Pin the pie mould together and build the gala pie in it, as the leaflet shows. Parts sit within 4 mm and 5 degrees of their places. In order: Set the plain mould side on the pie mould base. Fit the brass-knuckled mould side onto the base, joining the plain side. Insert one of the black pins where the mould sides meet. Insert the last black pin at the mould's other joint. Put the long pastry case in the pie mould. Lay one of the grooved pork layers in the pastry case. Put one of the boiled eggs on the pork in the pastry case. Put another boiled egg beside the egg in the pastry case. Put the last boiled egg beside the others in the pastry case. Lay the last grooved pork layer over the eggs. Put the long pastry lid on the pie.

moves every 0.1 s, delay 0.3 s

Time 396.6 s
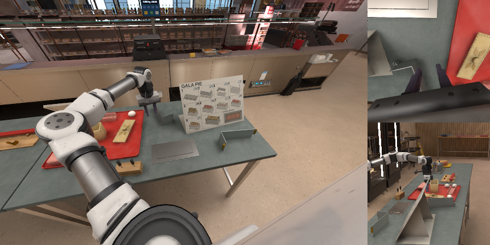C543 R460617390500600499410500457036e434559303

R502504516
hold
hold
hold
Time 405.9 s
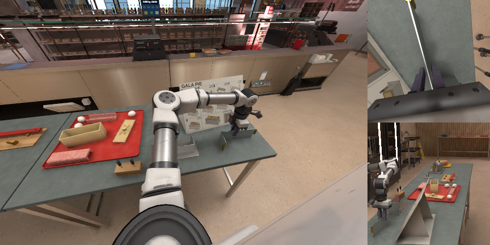C543 R575632363500600500511500401018e490561332

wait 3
R496491500
R490481500
R479473499500499500500
R469471497
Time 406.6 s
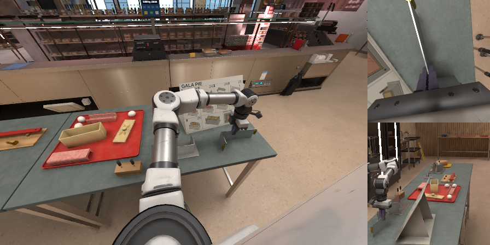C543 R575632363500600500511500401002e490561332

R463471497
R462472497500499500500
R461474497499498500500
R460475497
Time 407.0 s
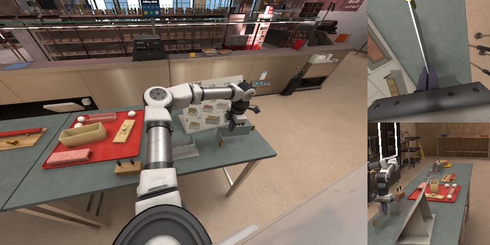C543 R568622362500600500511500401002e483556330

R458477496500498500500
R457480496
R456485496500498500500
R455490495
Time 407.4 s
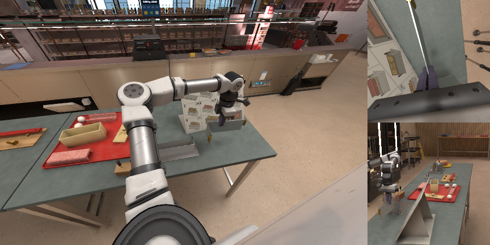C543 R552612361501600500513500401002e468550324

R454493495499498501500
R454495494
R454494495500498500500
R454493495
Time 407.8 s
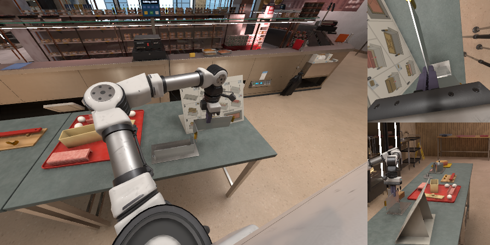C543 R533605359501600501516500401002e453547315

R454490496500499500500
R454489496499499501500
R454489497
R454491497500499500500
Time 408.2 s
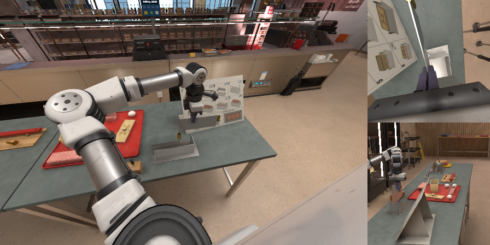C543 R515603357501600501518500402002e440547304

R455500497500499500500
R459511497
R473527498
R488538500
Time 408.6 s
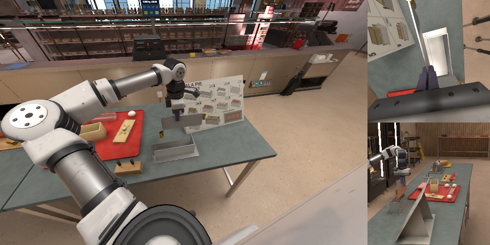C543 R496599356500600500519500402002e430547293

R497545500
R499545500500499500500
R500541500
R500534500
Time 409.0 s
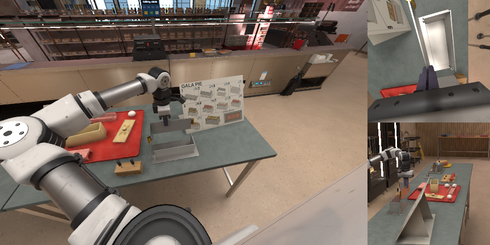C543 R484609355500600500519500402002e424552287

R500520500
R500507500
hold
hold
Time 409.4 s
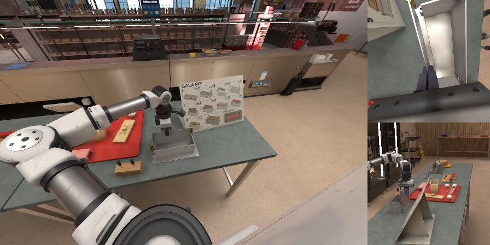C543 R484626355500600500520500402002e422560288

hold
R501501497
R502504495
R502505494
R502503495499501500500
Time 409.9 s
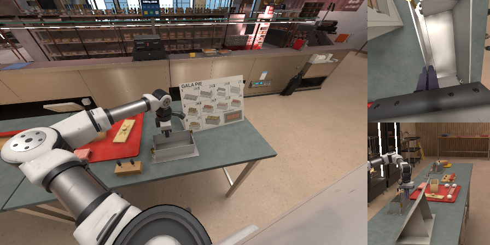C543 R484628355500600500520500402002e422561288

R501502496
R501501497
R501501498
R500502499500500500518
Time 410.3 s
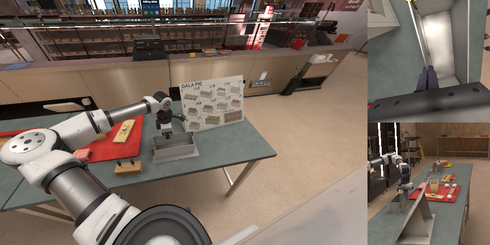C543 R484629353500600500520500402002e422562288

hold
hold
hold
hold
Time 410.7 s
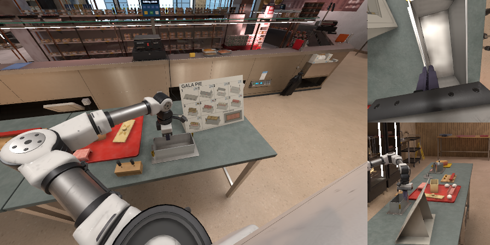C543 R485630352500600499519499402002e422562288

hold
hold
hold
R501488500
